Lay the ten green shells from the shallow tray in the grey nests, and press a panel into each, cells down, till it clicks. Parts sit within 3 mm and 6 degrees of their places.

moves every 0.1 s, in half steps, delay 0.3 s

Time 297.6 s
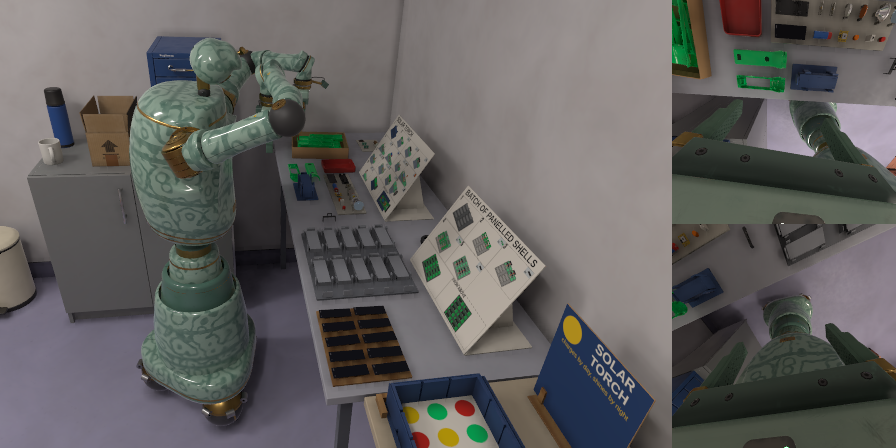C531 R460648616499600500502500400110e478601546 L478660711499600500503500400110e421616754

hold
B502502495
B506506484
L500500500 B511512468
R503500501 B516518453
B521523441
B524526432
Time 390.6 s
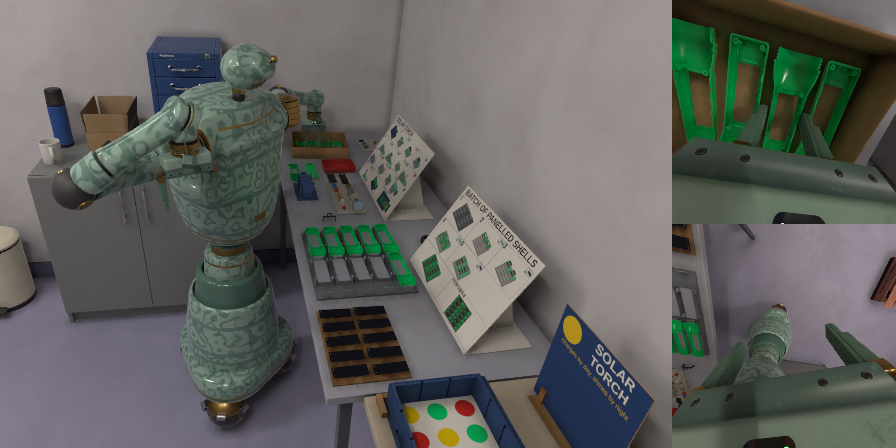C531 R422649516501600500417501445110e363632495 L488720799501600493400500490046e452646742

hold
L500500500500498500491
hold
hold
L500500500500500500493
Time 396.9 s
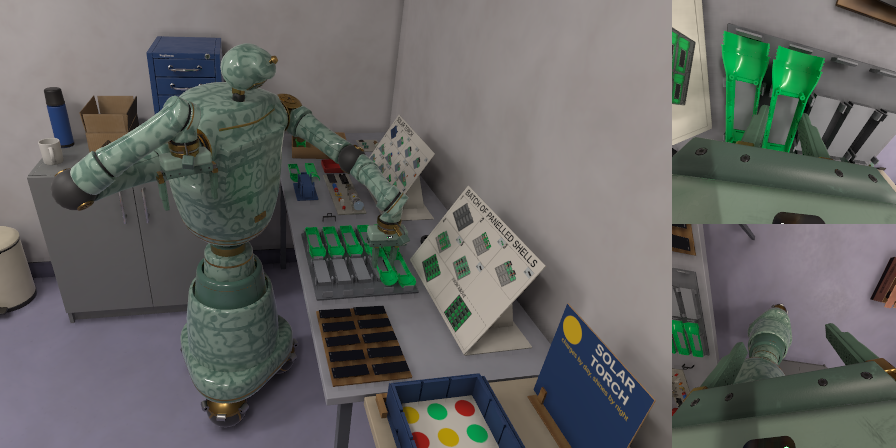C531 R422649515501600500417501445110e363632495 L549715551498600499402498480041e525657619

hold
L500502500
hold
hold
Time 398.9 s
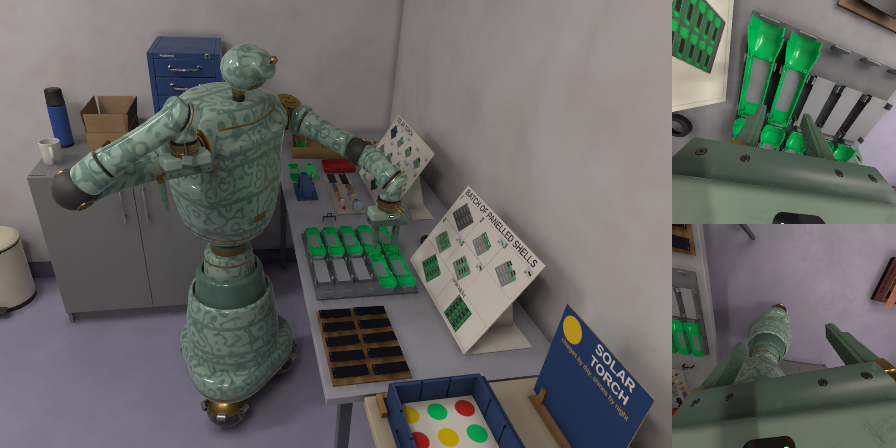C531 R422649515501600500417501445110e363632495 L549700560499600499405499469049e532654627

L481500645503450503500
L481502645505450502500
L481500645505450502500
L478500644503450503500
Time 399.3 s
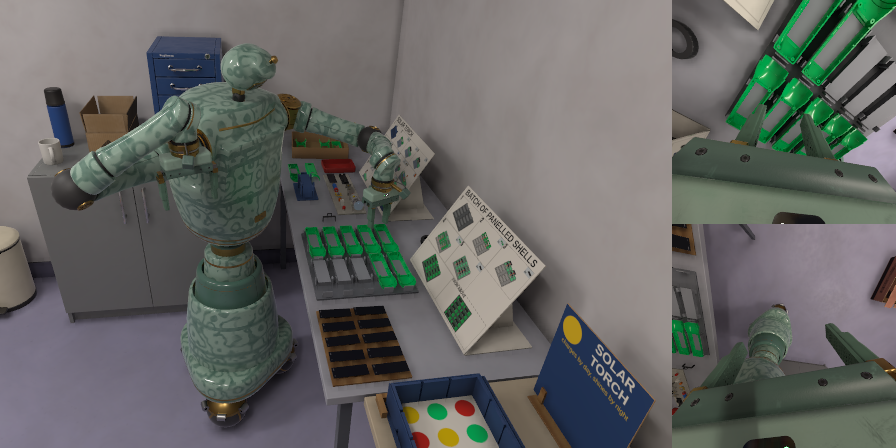C531 R422649515501600500417501445110e363632495 L546699589499600499421499439049e542654657

L478500644503450503500
L476502645504448500500
L475500643504450500500
L474500643503450501500
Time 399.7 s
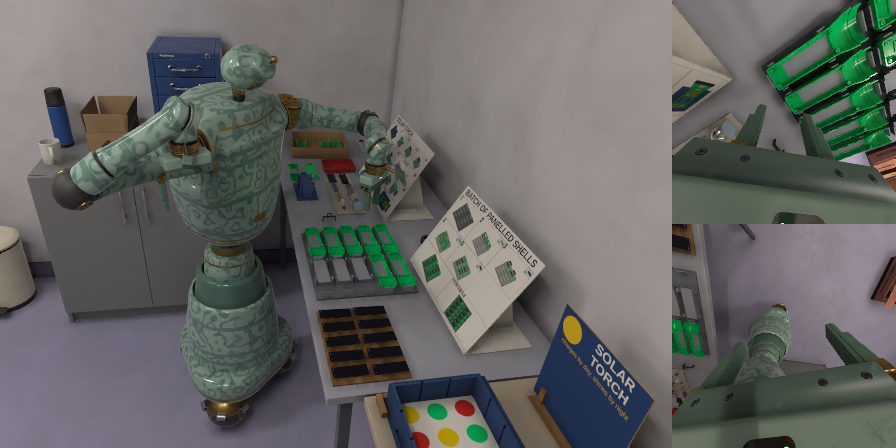C531 R422649515501600500417501445110e363632495 L542699618499600501448500415049e540649687

L474500643503450501500
L471500642504450500500
L469500643504450500500
L469500643504448498500
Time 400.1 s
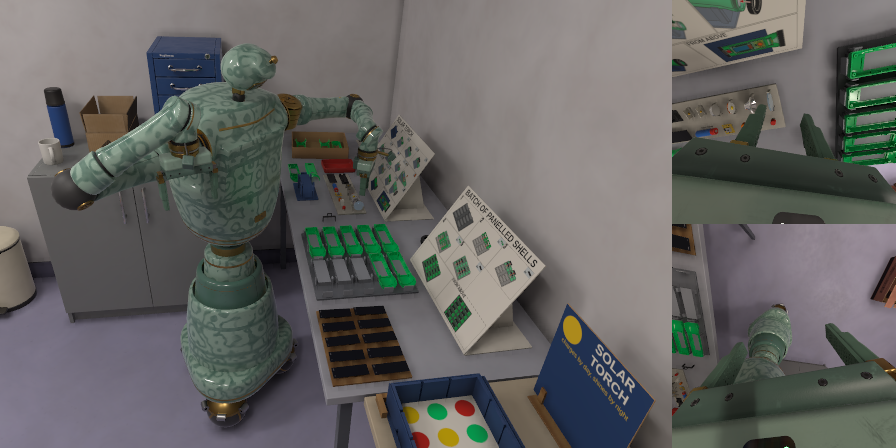C531 R422649515501600500417501445110e363632495 L538699648499600502481501402049e527643715

L469500643504448498500
L468500641502450499500
L466498640502452499500e362452528
L465498638504452498500e370466516
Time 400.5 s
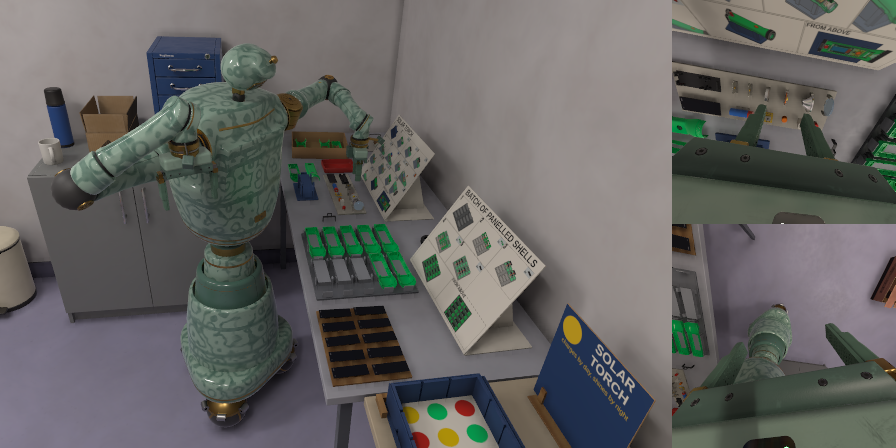C531 R422649516501600500417501445110e363632495 L532699677499600503518503402049e501631736

L465498638504450498500e382476504
L462500637504450498500e396482496
L461500638504450498500e409488491
L460498636504450498500e424494489
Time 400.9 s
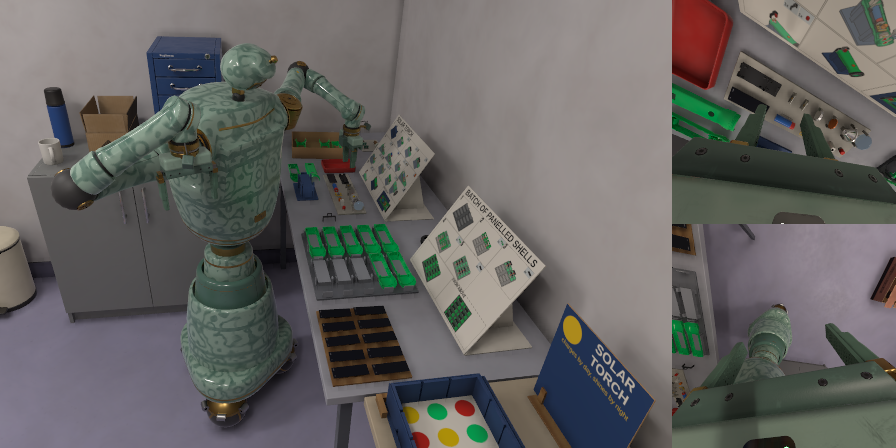C531 R422649516501600500417501445110e363632495 L525699706499600504551504414049e472621743

L460498636503450497500e438498487
L460500636503450497500e452502490
L460500636503452497500e466506492
L458498637504452498500e479510496
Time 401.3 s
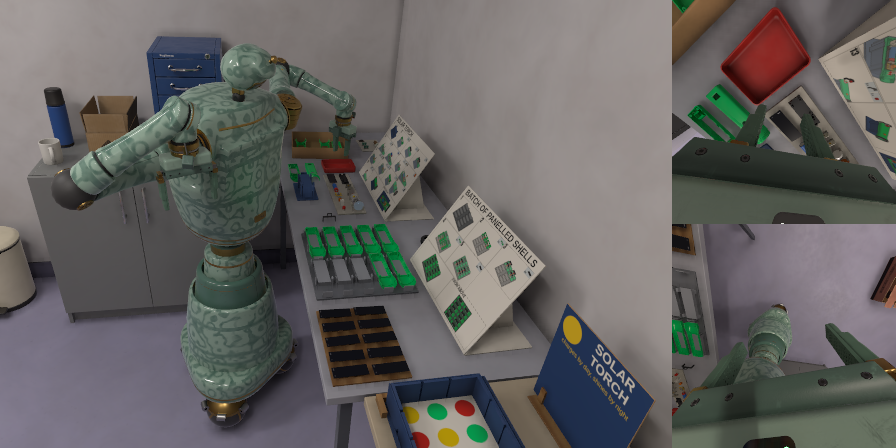C531 R422649516501600500417501445110e363632495 L517699735499600505578504438049e453619741

L457498635504450498500e491512499
L456500633503450497500e502516504
L456502633503452497500e512520508
L461512618504458498500e522528510
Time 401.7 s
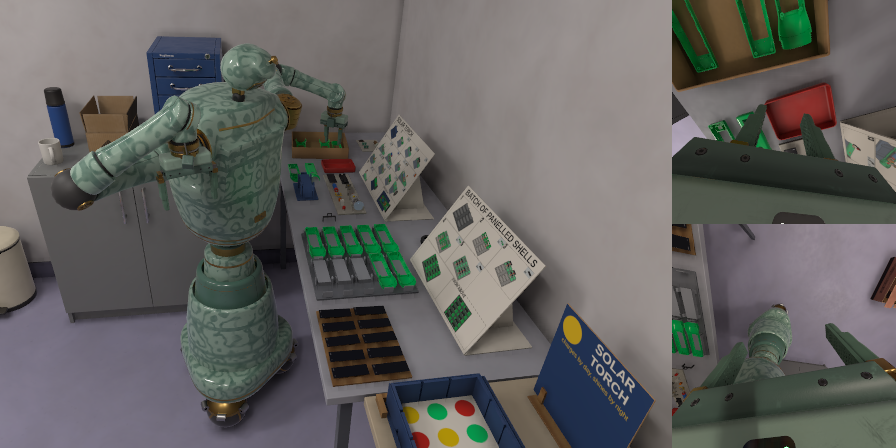C531 R422649516501600500417501445110e363632495 L509699763499600506595503469049e444620740

L472530592504466498500
L484540559504478498500
L495538528504490498500
L500528511
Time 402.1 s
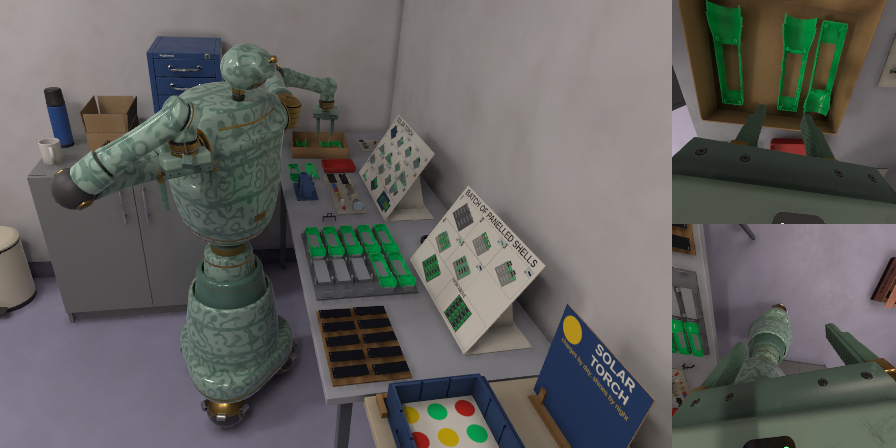C531 R422648516501600500417501445110e363632495 L500701789499600506600501501049e446625741

L505514502
L504506498
L502502499500500500500
hold
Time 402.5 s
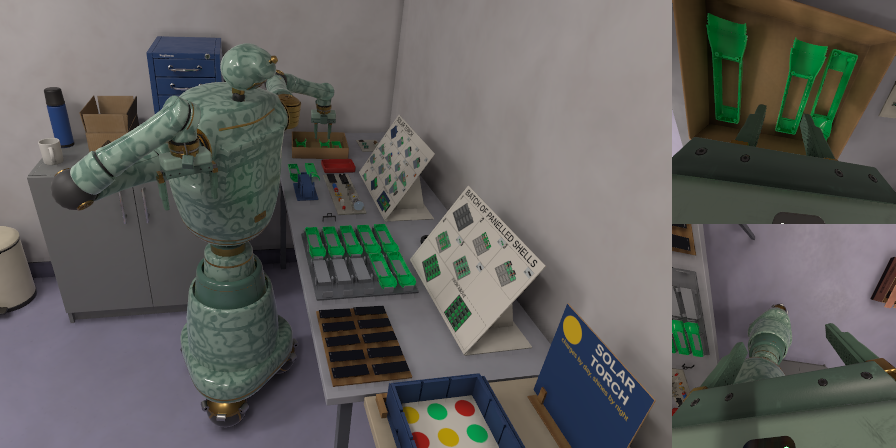C531 R422648516501600500417501445110e363632495 L498708795499600507600500509049e450631742

hold
L502498499
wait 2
L502498499
hold
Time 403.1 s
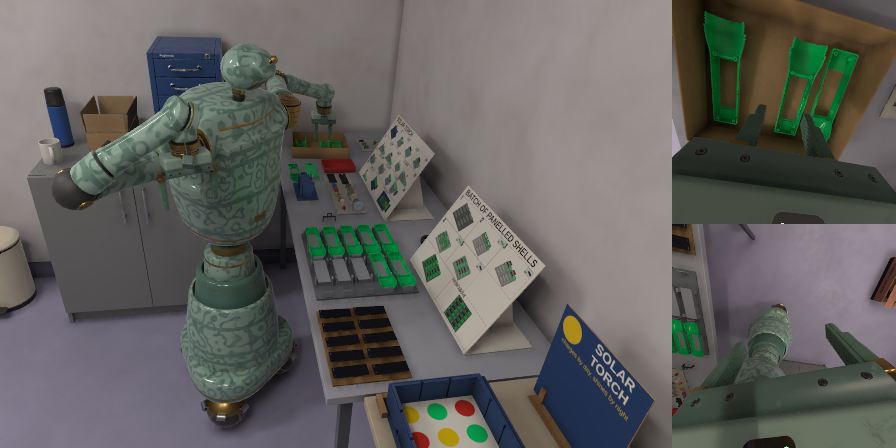C531 R422649516501600500417501445110e363632495 L499708795499600507600500509049e450631742

hold
hold
L506508508
L511520517
L515534526
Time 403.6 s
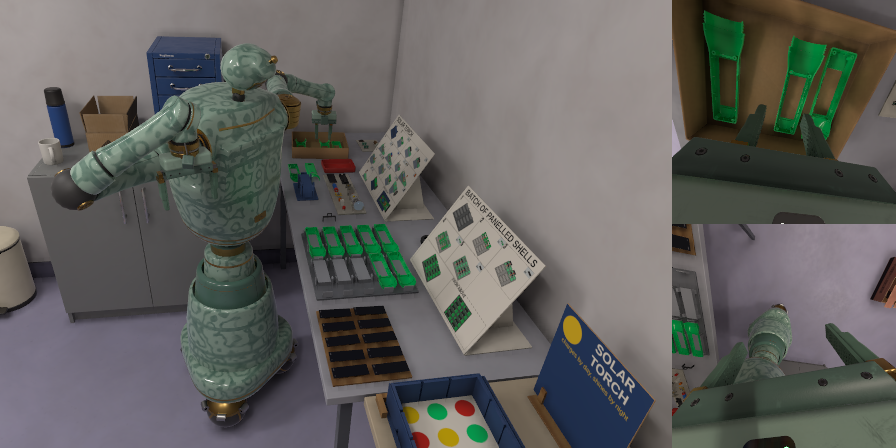C531 R422649516501600500417501445110e363632495 L499708795499600507600500509049e450631742

L516540528501498502500
L510538519
L506534508
L500526504
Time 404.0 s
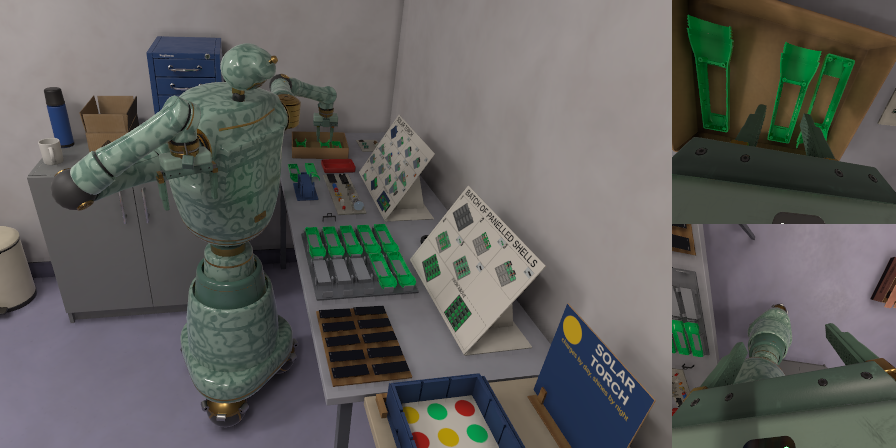C531 R422649516501600500417501445110e363632495 L501713799499600507600500509049e455635743

L499520503
L499512503
L500506500
hold
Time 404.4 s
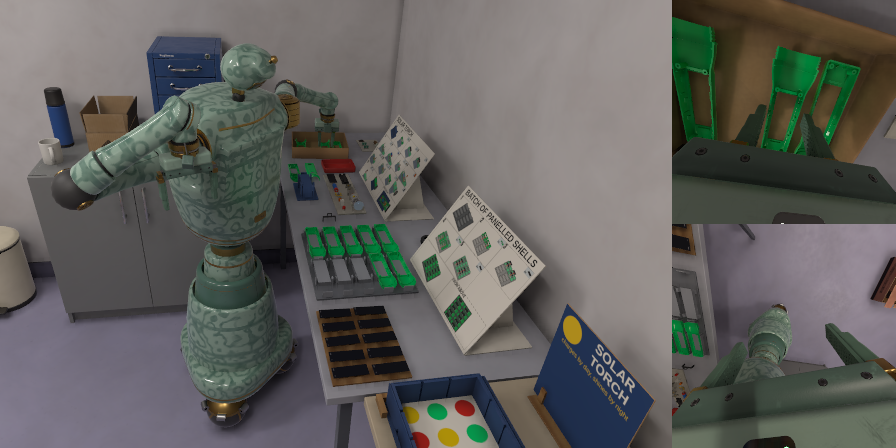C531 R422649516501600500417501445110e363632495 L502719801498600508600501510049e460640744

hold
L500500500
hold
hold
hold
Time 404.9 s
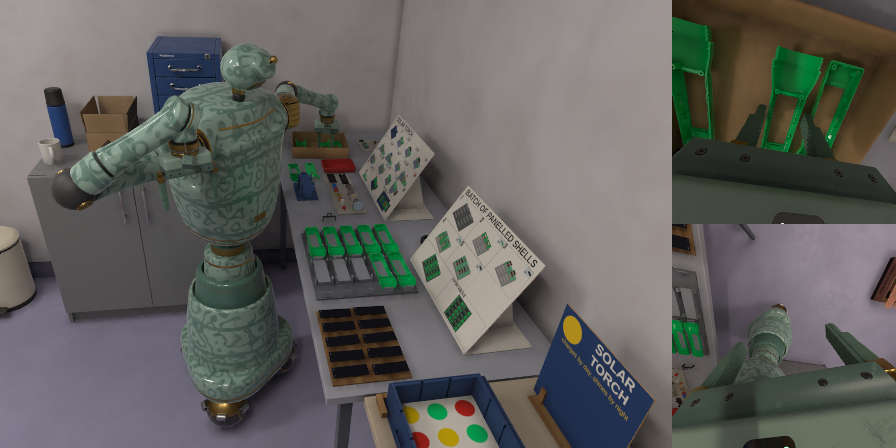C531 R422649516501600500417501445110e363632495 L502721801498600508600501510049e460641744

L498500501
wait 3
L500500500500500500488
hold
hold
L500500500500500500493
L500496500
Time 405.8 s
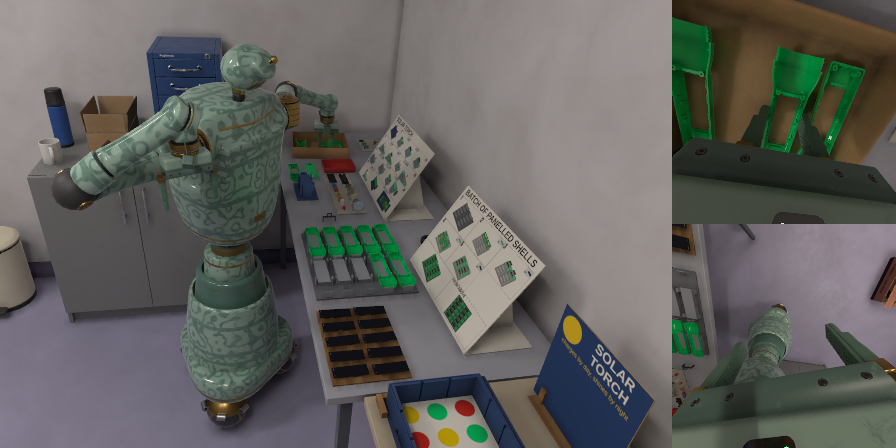C531 R422649516501600500417501445110e363632495 L502721801498600508600501510041e460641744

L500490500500500500504
L499478498
L498464496
L500442496
L501420493
L510416467498510501500
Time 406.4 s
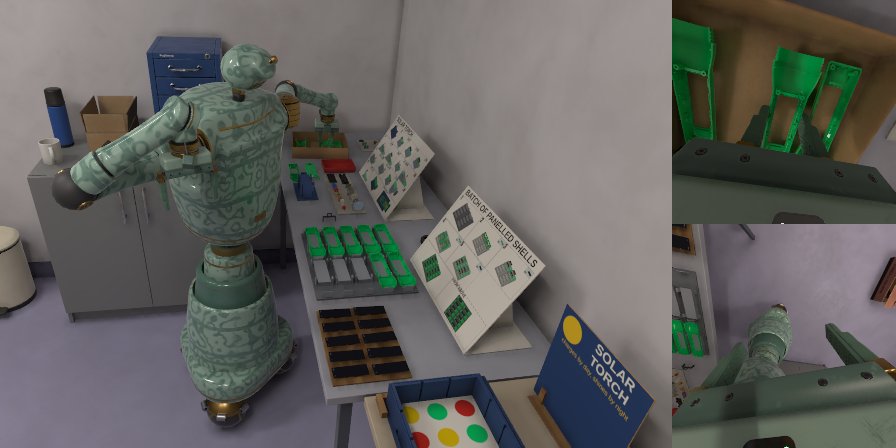C531 R422649516501600500417501445110e363632495 L502719801498600508600501510041e460640744

L523432425498526501500e457448490
L536456389497538503500e455456486
L541480372497546503500e469468489
L544496367495548504500e484476492
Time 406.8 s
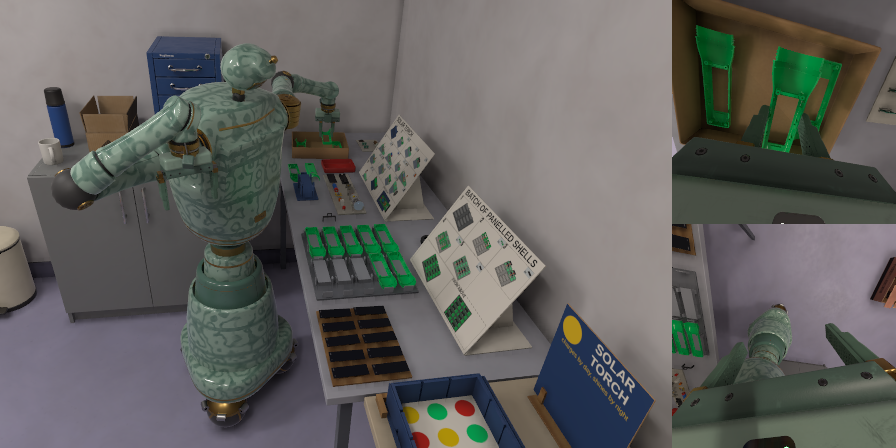C531 R422648516501600500417501445110e363632495 L503705798498600508600501507041e455630743

L543500365495548504500e494482496
L542500363494548502500e504486498
L539500362496550502500e513488501
L539502360496550502500e526494504
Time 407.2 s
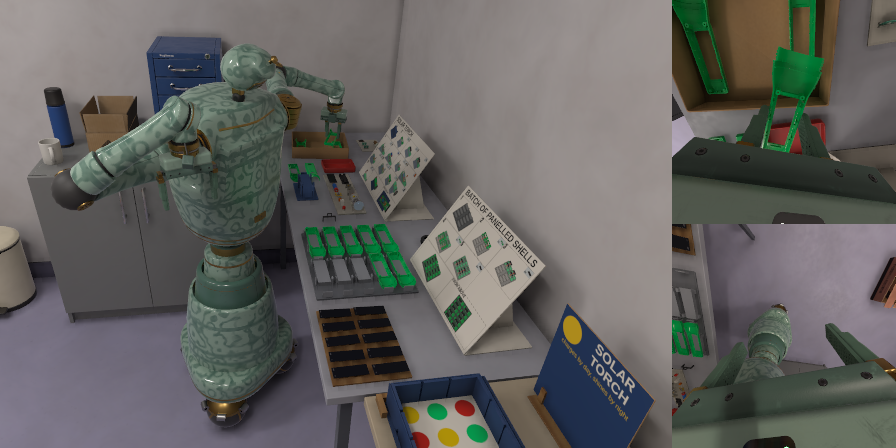C531 R422649516501600500417501445110e363632495 L511699773498600508597503477041e448622741

L536502359497550503500e540498507
L534502360497548503500e553502508
L534500360497548503500e567506509
L532500359496550502500e579510508
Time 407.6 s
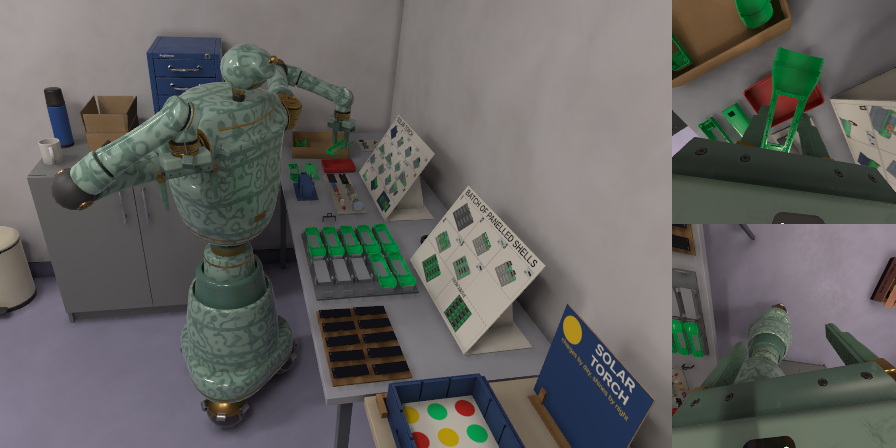C531 R422649516501600500417501445110e363632495 L519699745499600507583504445041e451620741

L529500358496550502500e593514504
L527500358496550502500e606522499
L525502359496548502500e620530486
L525500357496548502500e629540476
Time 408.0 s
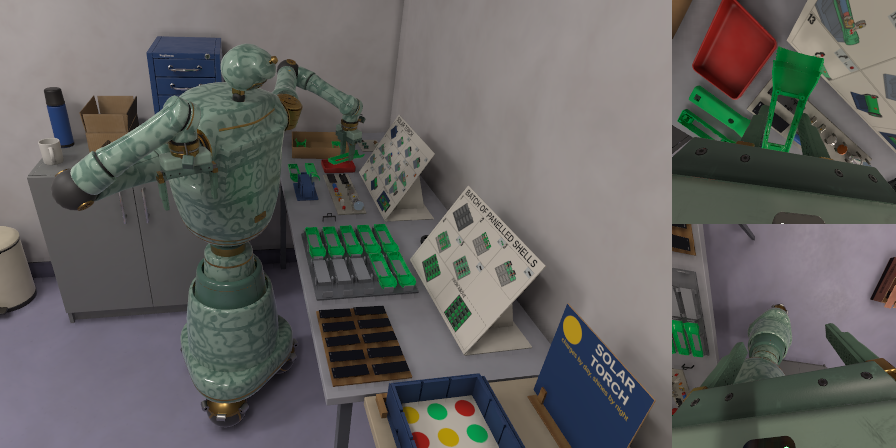C531 R422649516501600500417501445110e363632495 L525699716499600506559505420041e464620743

L522500356497548503500
L520500357496548502500
L518500358496548502500
L516500359496548502500
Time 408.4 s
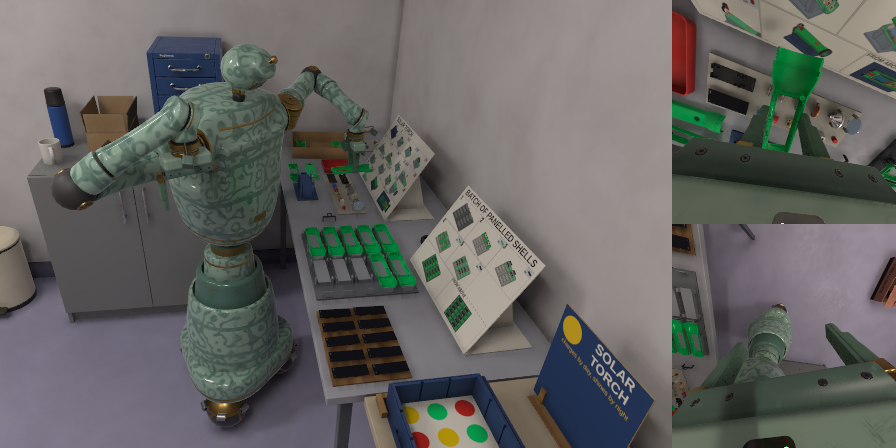C531 R422649516501600500417501445110e363632495 L530699686499600505528505404041e489626740

L514498357498550501500
L511498356497548499500e604548380
L509498357497548499500
L507500358498548501500
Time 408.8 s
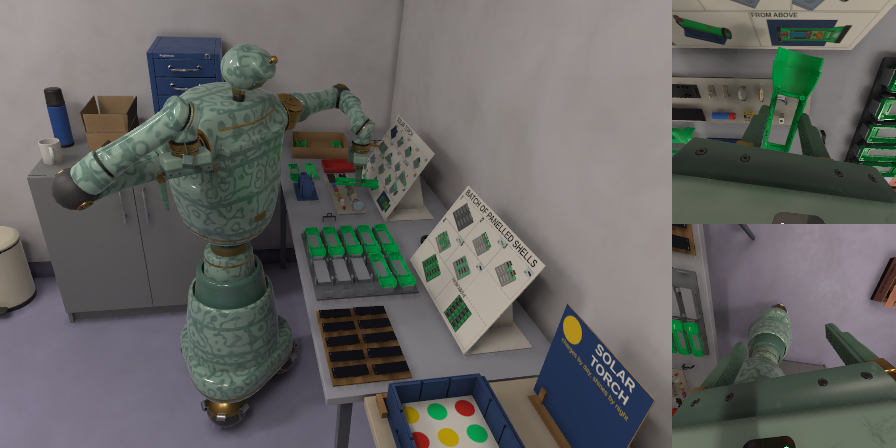C531 R422648516501600500417501445110e363632495 L534699657499600504493503400041e517639725

L506500359496548502500
L505500357496548500500
L503500358497550499500
L501500358497550499500e513522360
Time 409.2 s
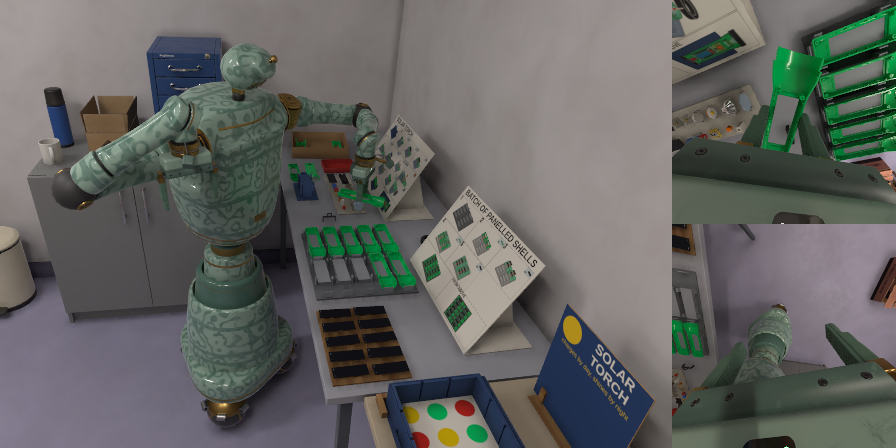C531 R422649516501600500417501445110e363632495 L536699627499600503459503409041e536648698

L499498359496548500500e499522364
L497500360496548502500e486520363
L497500360497548499500e473516364
L497502360497548497500e458514364
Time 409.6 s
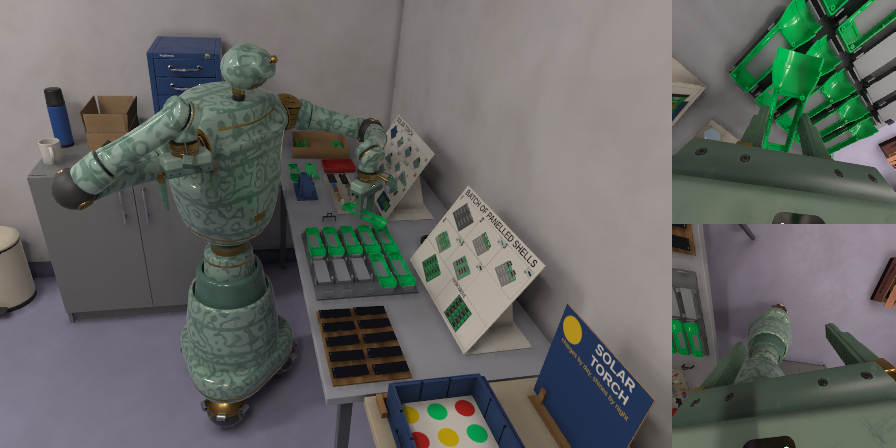C531 R422649516501600500417501445110e363632495 L536699598500600502430501429041e542652668

L495504359497548497500e443510365
L496518378497542499500
L497538410497532499500
L500548448495520498500
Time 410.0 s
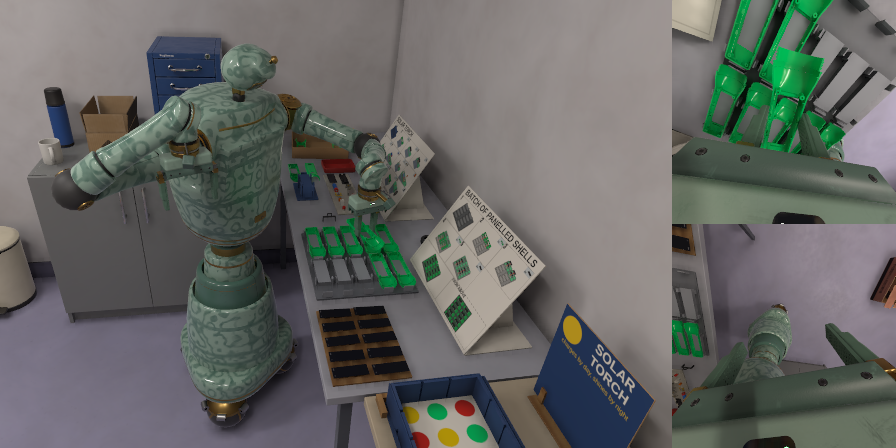C531 R422649515501600500417501445110e363632495 L536699568499600502410500457041e537655639

L501544478
L505532496497502499500
L505518502
L503508501
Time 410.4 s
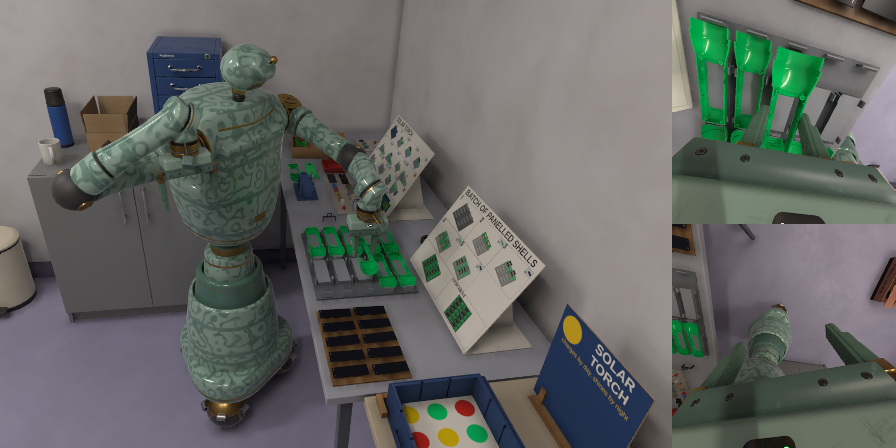C531 R422649515501600500417501445110e363632495 L534705548499600501402500480041e525658619

L501502502
hold
hold
hold
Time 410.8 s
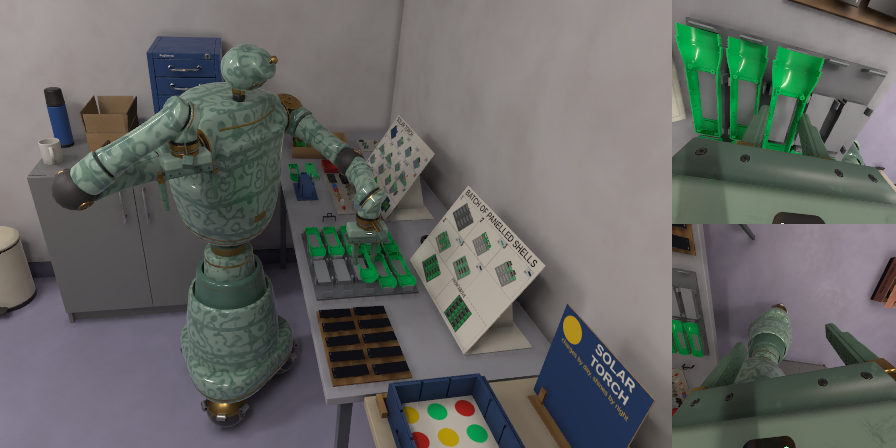C531 R422649515501600500417501445110e363632495 L534710547500600500402500481041e524660619

L502508504
L500516504
L500520504499500498500
L499520503
L501522502
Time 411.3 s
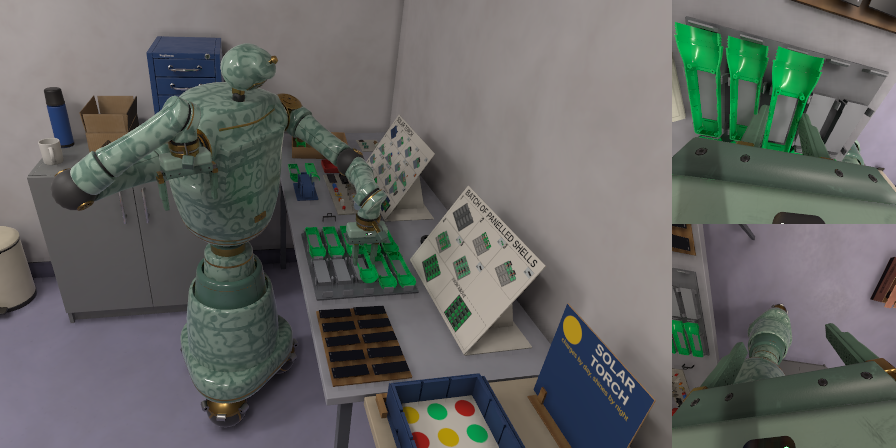C531 R422649515501600500417501445110e363632495 L535710547500600500402500481041e524660619

L500522500
L500516500
L498510501
hold
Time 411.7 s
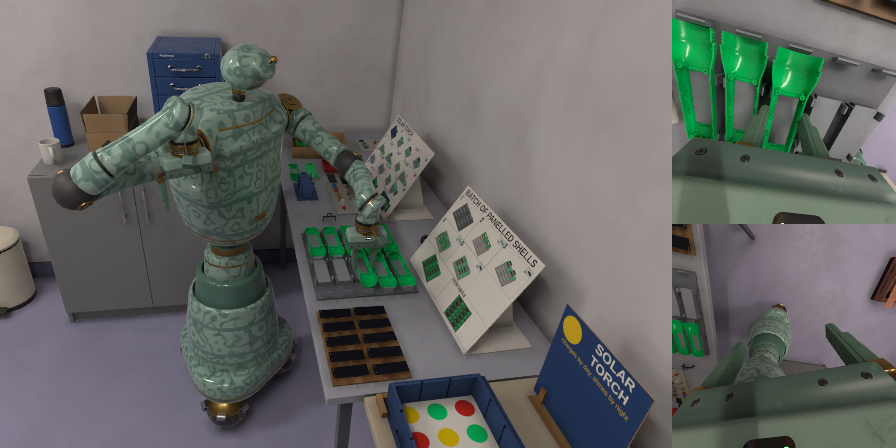C531 R422649515501600500417501445110e363632495 L535715548500600500402500481041e523663620

L500502500
hold
hold
hold
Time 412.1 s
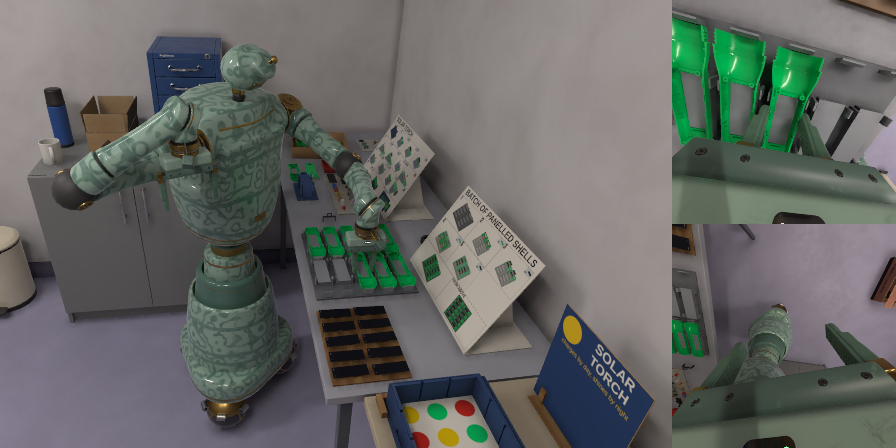C531 R422649515501600500417501445110e363632495 L535718548501600499402500481041e522664620

L499498503500500500510
L499500503500500500507
hold
L500500500
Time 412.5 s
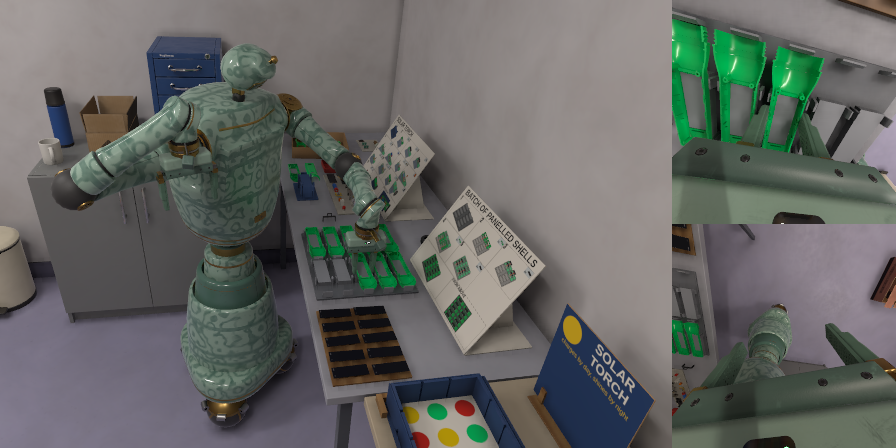C531 R422649515501600500417501445110e363632495 L535718548501600499402500481042e522664620

L500492500
L500482500
L500466500
L498450501
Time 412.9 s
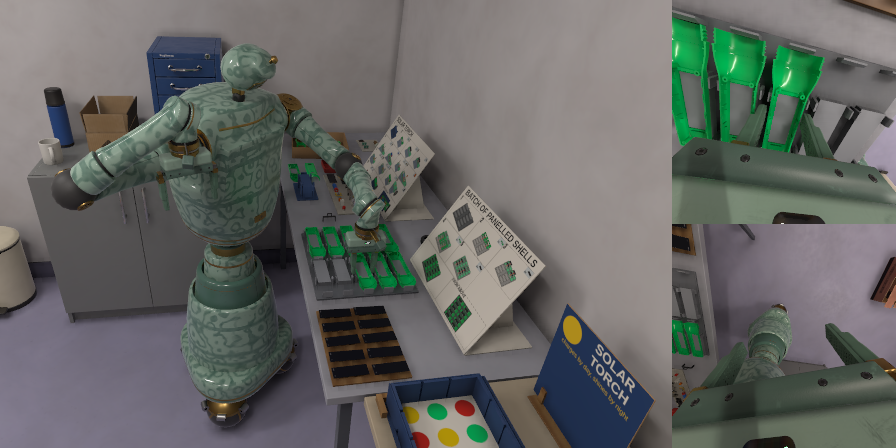C531 R422649515501600500417501445110e363632495 L535718548501600500402500481048e522664620

L500436511
L499426529
L501436560
L501462601
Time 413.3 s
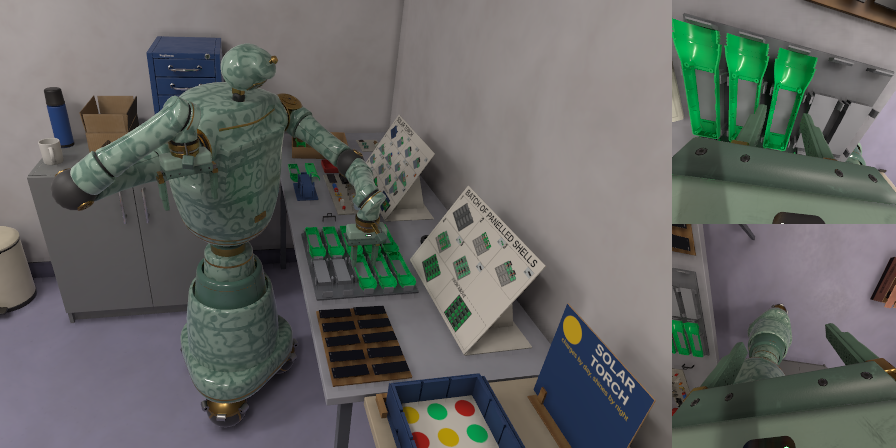C531 R422649515501600500417501445110e363632495 L535710548501600499402501481048e524661620

L502484629
L503496640503502501500
L501500641e532504632
L498502640e519504633
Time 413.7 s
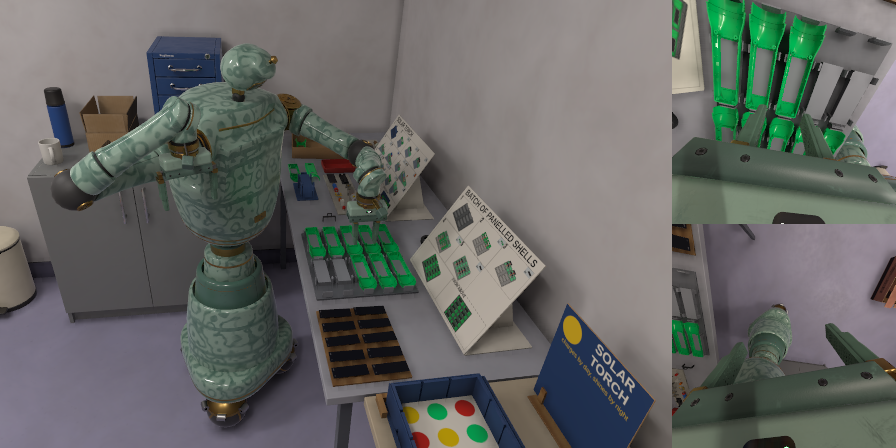C531 R422649515501600500417501445110e363632495 L535699563501600499402501481048e533657632

L498500640503502503500e508500633
L496500640e498492633
L496502640e484490637
L494502641e471488636
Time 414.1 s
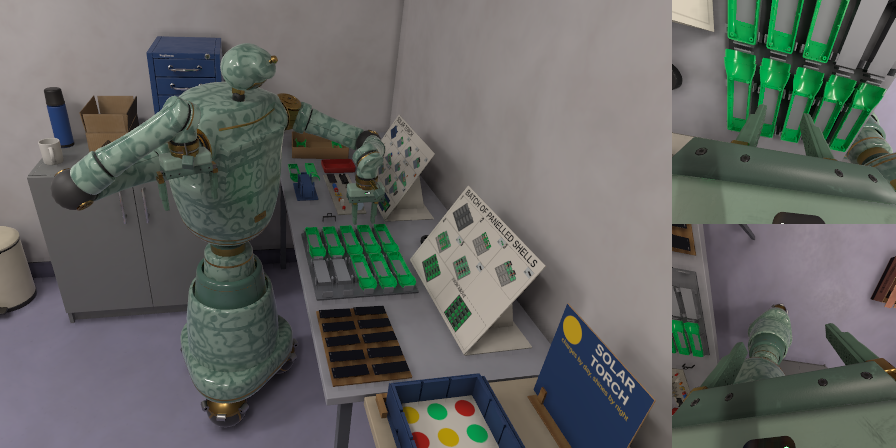C531 R422649515501600500417501445110e363632495 L535699592502600499402501482048e541658660

L494500639503502501500
L492500640
L492500640503502501500
L490500641
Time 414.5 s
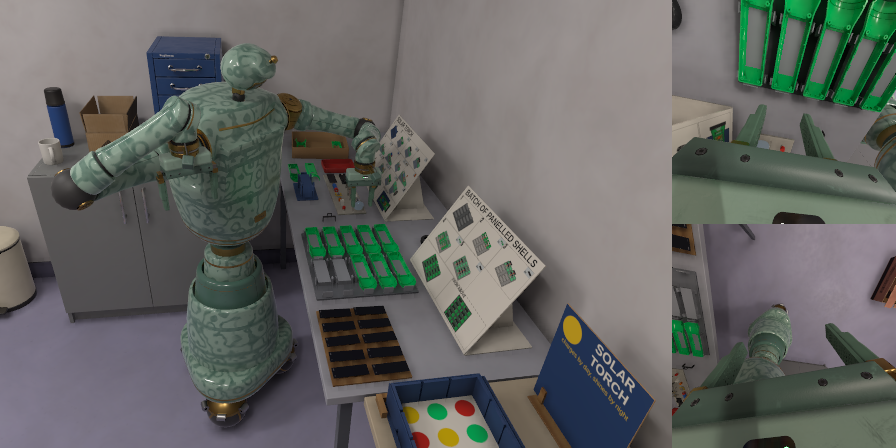C531 R422649516501600500417501445110e363632495 L535699621501600499401501483048e538657688

L490500641503502501500
L490500641503502501500
L487500640503502501500
L487498638
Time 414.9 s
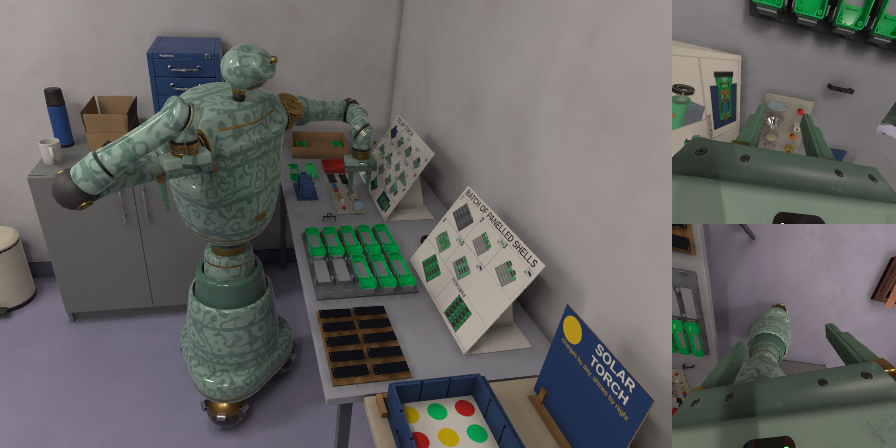C531 R422649516501600500417501445110e363632495 L533699649501600500401501484048e524648717

L486498636e377402539
L484498637501502502500e381428526
L482498638e387448515
L482498638e396464507
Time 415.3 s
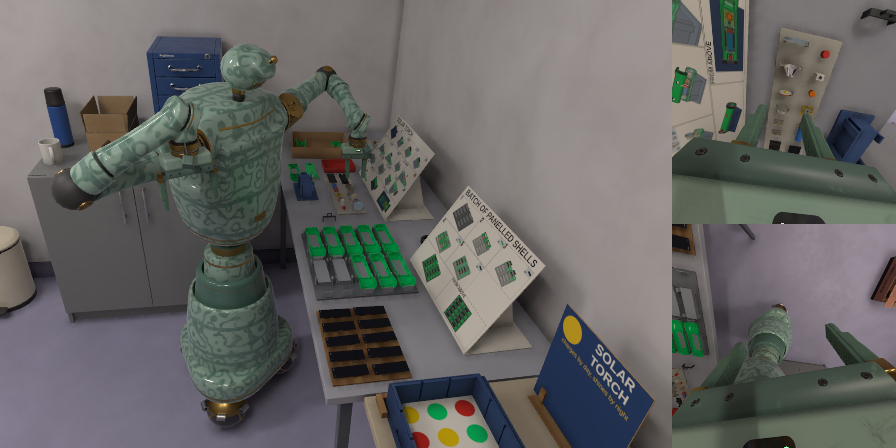C531 R422649516501600500417501445110e363632495 L531699678501600501401501485048e499623735

L482498638502502499500e408476502
L479500637e420490501
L478500637503502501500e434500502
L479500635e446510501
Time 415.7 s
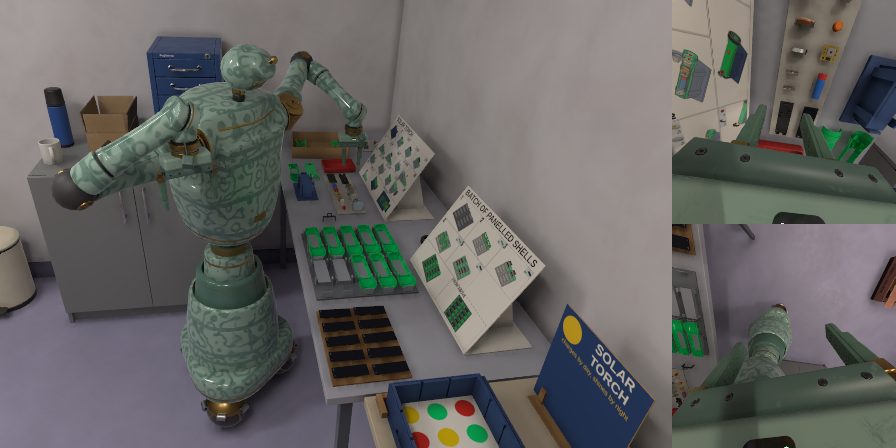C531 R422649516501600500417501445110e363632495 L528699706500600500401500486048e476611739

L479498635503502501500e457516501
L477498636e467520503
L475498636503502501500e478524505
L474500635e488530507
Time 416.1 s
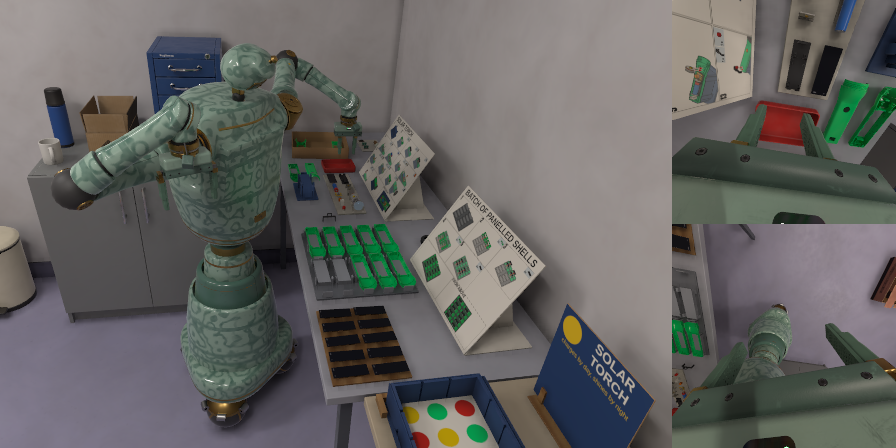C531 R422649516501600500417501445110e363632495 L524699735500600501401501487048e461611740

L475500632
L475500632501502502500
L473500633501504502500
L473502633
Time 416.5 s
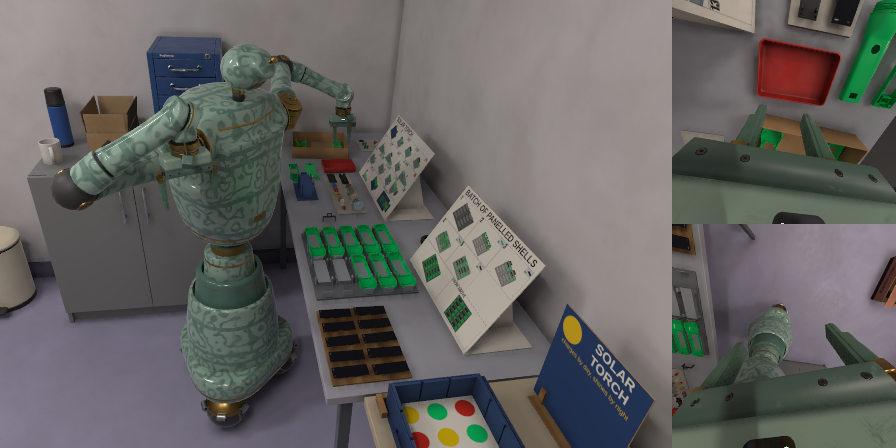C531 R422648516501600500417501445110e363632495 L519699763500600501401500488048e455616741

L476512619
L484528591
L493536560
L499536529
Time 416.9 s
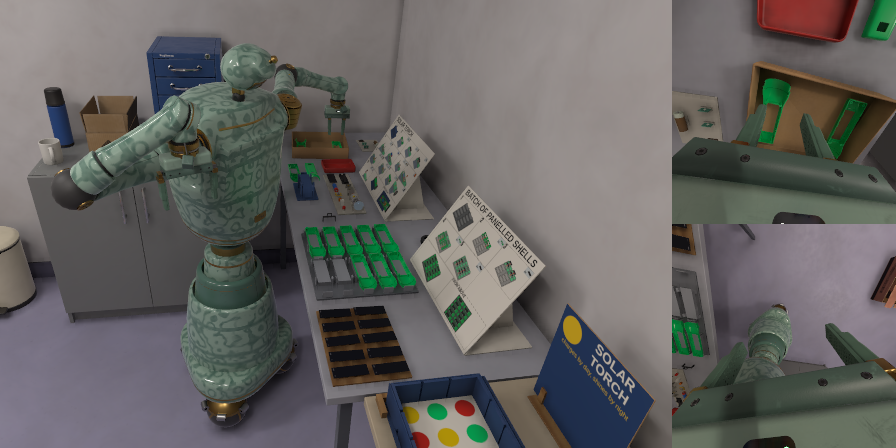C531 R422648516501600500417501445110e363632495 L513700791500600500401500489048e460624743

L502526510
L503512503
L504504500502502499500
hold
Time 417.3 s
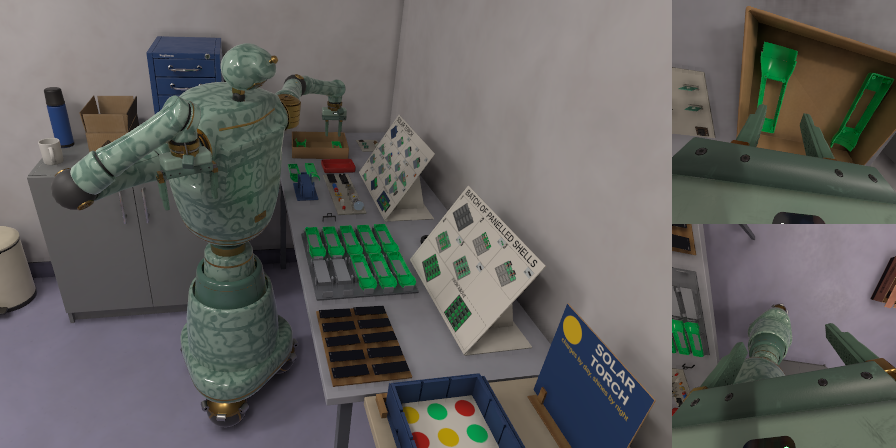C531 R422648516501600500417501445110e363632495 L511707801500600501401500489048e469634744

hold
hold
L501510497500500500466
L502524495
L504536494
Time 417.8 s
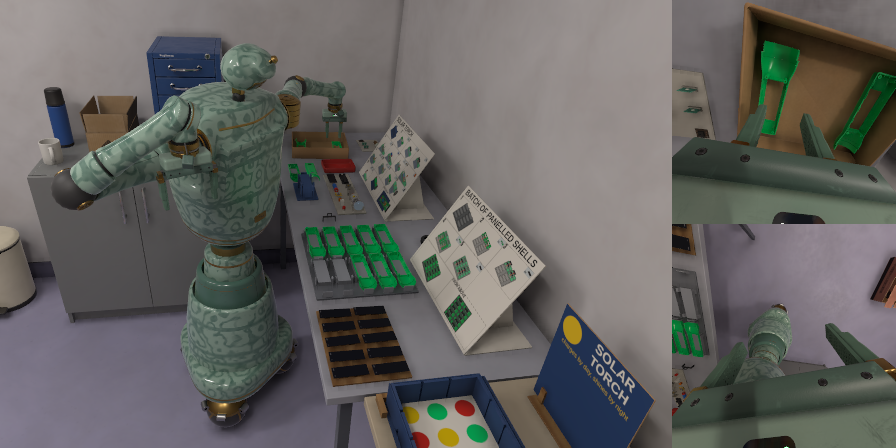C531 R422649516501600500417501445110e363632495 L511708802500600502400500490048e469636744

L505540496
L504538498499502498500
L500530500
L498522501500500500500
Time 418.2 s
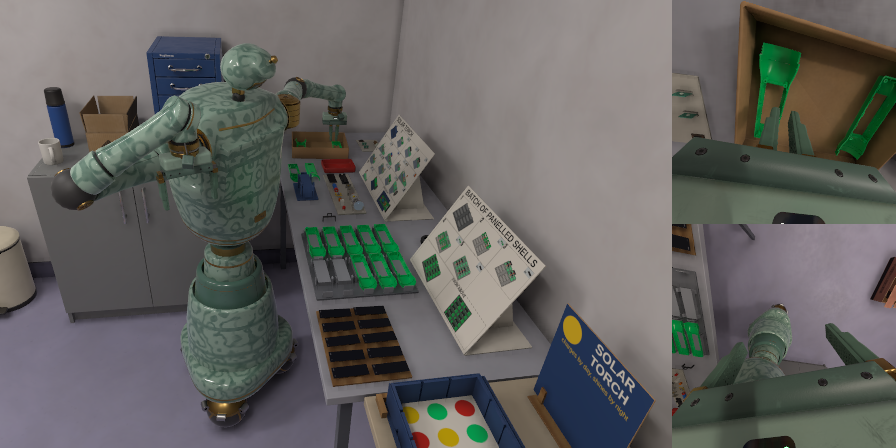C531 R422649516501600500417501445110e363632495 L512713801500600502400500490014e470638744

L500516500
L500510500
L500504500
hold
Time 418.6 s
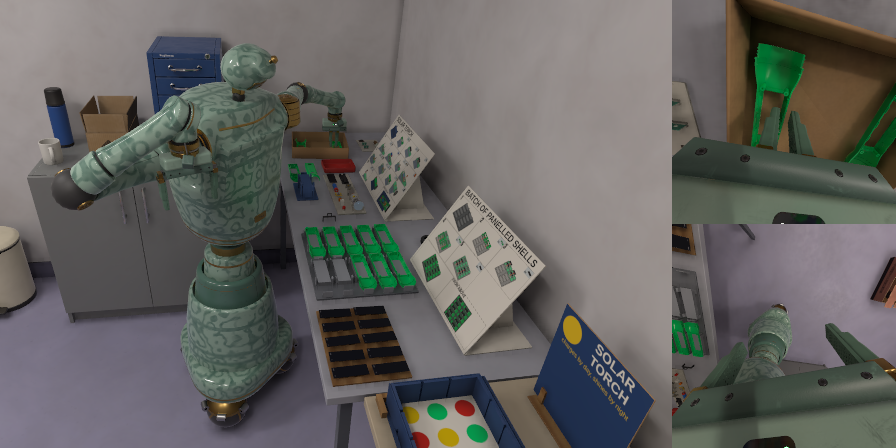C531 R422648516501600500417501445110e363632495 L512719801501600501400501491014e471642744

hold
L500500500500500500486
hold
hold
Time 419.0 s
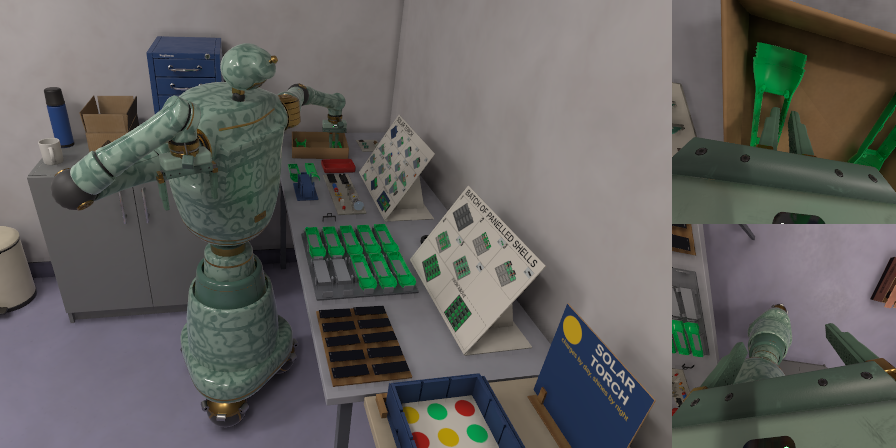C531 R422649516501600500417501445110e363632495 L512721801501600502400501491014e472643744

hold
L500496500
L500490500
L500478500
